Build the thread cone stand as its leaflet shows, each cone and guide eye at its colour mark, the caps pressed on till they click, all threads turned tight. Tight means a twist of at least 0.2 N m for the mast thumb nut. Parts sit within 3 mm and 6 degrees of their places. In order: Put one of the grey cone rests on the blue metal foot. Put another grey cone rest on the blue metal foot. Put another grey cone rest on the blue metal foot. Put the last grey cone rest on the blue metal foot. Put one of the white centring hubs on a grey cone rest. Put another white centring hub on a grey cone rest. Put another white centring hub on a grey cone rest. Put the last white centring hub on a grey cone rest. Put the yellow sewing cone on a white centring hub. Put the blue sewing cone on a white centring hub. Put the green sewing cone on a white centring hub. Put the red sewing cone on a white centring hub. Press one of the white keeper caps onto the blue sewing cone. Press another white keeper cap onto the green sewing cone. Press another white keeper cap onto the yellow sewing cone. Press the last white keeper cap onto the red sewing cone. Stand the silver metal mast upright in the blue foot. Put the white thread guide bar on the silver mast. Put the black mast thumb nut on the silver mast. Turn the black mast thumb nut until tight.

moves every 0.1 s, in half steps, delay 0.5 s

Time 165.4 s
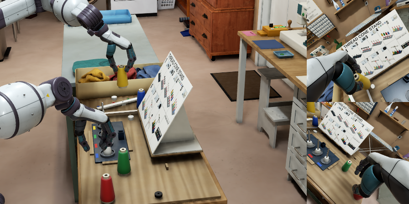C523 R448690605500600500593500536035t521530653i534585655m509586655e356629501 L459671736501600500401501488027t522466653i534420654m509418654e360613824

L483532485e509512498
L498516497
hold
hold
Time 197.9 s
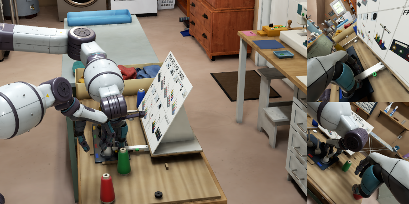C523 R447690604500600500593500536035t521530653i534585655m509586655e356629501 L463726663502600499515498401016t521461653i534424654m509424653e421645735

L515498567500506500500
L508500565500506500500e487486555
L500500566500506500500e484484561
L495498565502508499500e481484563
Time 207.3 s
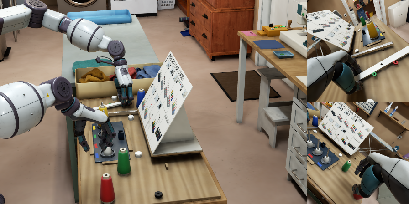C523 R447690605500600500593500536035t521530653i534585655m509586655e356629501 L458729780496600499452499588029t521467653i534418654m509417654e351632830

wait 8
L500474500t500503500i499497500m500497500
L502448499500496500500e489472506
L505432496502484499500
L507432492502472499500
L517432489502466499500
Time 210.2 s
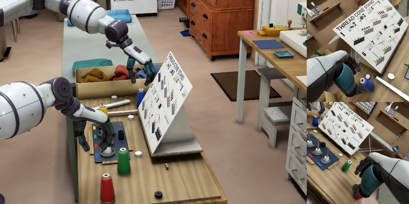C523 R448690605500600500593500536035t521530653i534585655m509586655e357629501 L480699767499600500405499530045t521474653i533410654m509410654e359608825

L498512501
L497526502
L497540502499498498500
L500546500
L499538498e506530501
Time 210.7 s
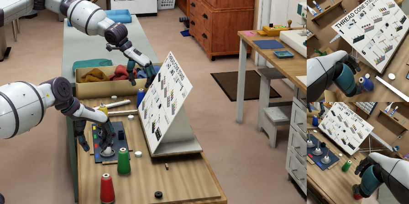C523 R447690605500600500593500536035t521530653i534585655m509586655e356629501 L480701767499600500404499528045t521474653i533410654m509410654e359608824

L499526498e498526504
Le500520503
hold
L500500500
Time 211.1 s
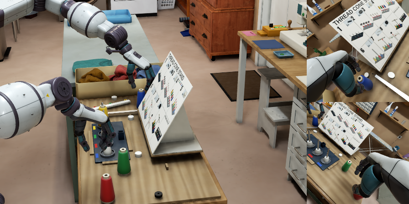C523 R447690605500600500593500536035t521530653i534585655m509586655e356629501 L480706767500600500404500527045t521474653i533410654m509410654e360610824

Lt500498500i500501500m500501500
Lt500495500i500504500m500504500
hold
Li500504500m500504500
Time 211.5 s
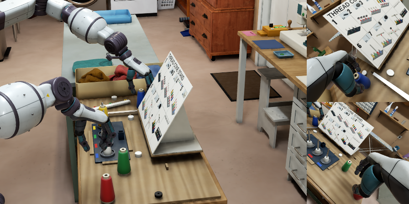C523 R448690605500600500593500536035t521530653i534585655m509586655e356629501 L480712767500600500404500527045t521474653i533410654m509410654e360615825

Lt500497500i500504500m500504500
Li500504500m500504500
Lt500497500i500504500m500504500
Lt500501500i500504500m500504500
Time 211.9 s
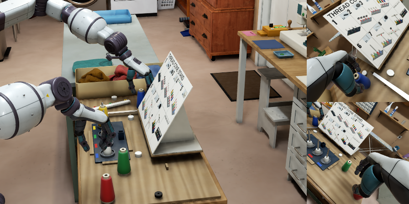C523 R447690605500600500593500536035t521530653i534585655m509586655e356630501 L480712767500600500404500527042t522473653i533411654m509411654e360616825

Lt500498500i500501500m500501500
Lt501491498i500503499m499503499
Lt501483496i499505498m499505498
Lt501483496i499506498m499506498
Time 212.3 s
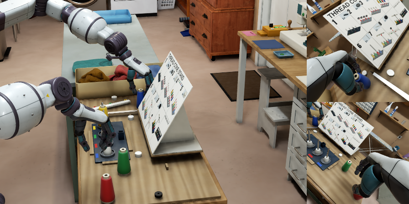C523 R448690605500600500593500536035t521530653i534585655m509586655e356630501 L480712767500600500404500527033t522469653i533416654m509416654e360616825

Lt501484496i499508498m500508497
hold
hold
L499474498
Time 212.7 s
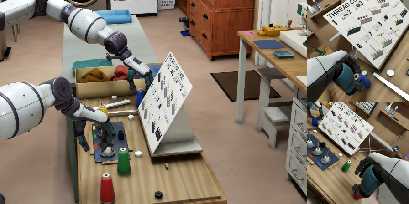C523 R448690605500600500593500536035t521530653i534585655m509586655e356630501 L480712767500600500404500527031t522469653i533417655m509417654e360616825

L495446494
L485426474
Re499500498 L471426454e487466503
L462430436e492464499
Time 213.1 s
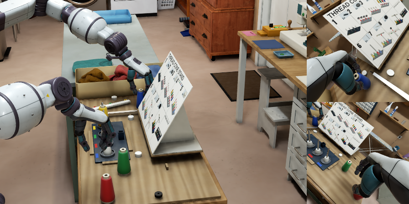C523 R448690605500600500593500536035t521530653i534585655m509586655e356630501 L480712767500600500404500527028t522466653i533418654m509418654e360616825

L458440424e495466497
L458450416501502502500
L457462412
L461460408
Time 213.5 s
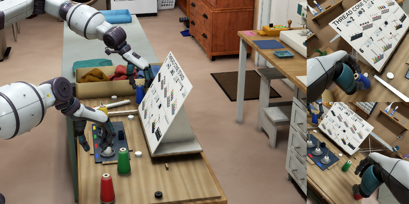C523 R448690605500600500593500536035t521530653i534585655m509586655e356630501 L478703765500600500404500527028t522466653i534418654m509418654e358613826

L459468408e524474482
L462472406e530474479
L464474401e539474472
L468476401e545474467
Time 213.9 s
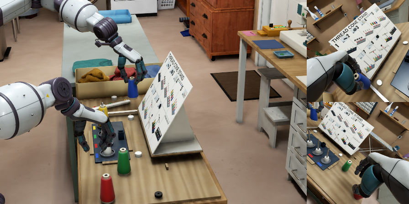C523 R447690605500600500593500536035t521530653i534585655m509586655e357630501 L469690750500600500404500527028t522466653i534418654m509418654e356606826

L468484401e552476459
L471480398e556474454
L474482398e559474449
L476484397t500485496e561474445
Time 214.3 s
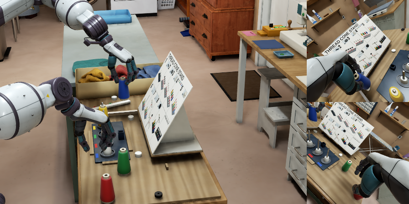C523 R447690605500600500593500536035t521530653i534585655m509586655e357630501 L461683731500600501404500528028t522466653i534418654m509418654e361602822

L477488396e565478437
L483490397e567482430
L487492396e568482421
L492494395498502501500e564480420
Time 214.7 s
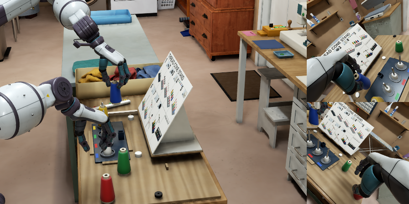C523 R448690605500600500593500536035t521530653i534585655m509586655e357630501 L454678710500600501404500527028t522466653i534418654m509418654e371596814

L496496394e564486412
L501502400e559492416
L504506414
L504512444
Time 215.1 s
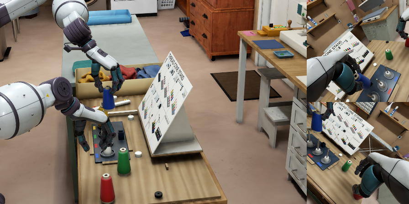C523 R447690605500600500593500536035t521530653i534585655m509586655e357630501 L450675688500600501404500527028t522466653i534418654m509418654e385591801

L503514475
hold
hold
L498500501
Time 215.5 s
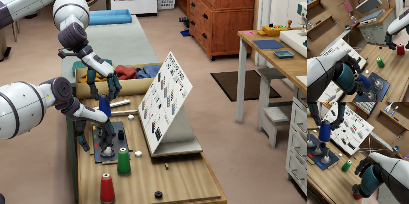C523 R448690605500600500593500536035t521530653i534585655m509586655e357629501 L449675666499600501404499528028t522466653i534418654m509418654e398588782

hold
hold
hold
hold
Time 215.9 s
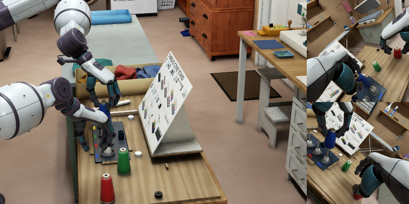C523 R448690605500600500593500536035t521530653i534585655m509586655e357629501 L449677658500600501404499528028t522466653i534418654m509418654e403590775

L504500502
L507500502
hold
L503502500
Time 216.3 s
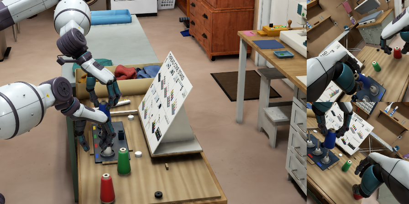C523 R448690605500600500593500536035t521530653i534585655m509586655e356629501 L449677658500600500404500528028t522466653i534418654m509418654e403590776

L501506502
L500512500
L500514500
L500516500
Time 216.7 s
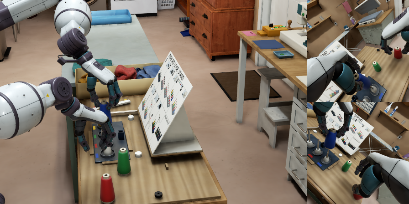C523 R447690605500600500593500536035t521530653i534585655m509586655e356629501 L450677659500600500404500528028t522466653i534418654m509418654e403590776

L500516500e503504495
L500514500
L500508500t499485496
hold
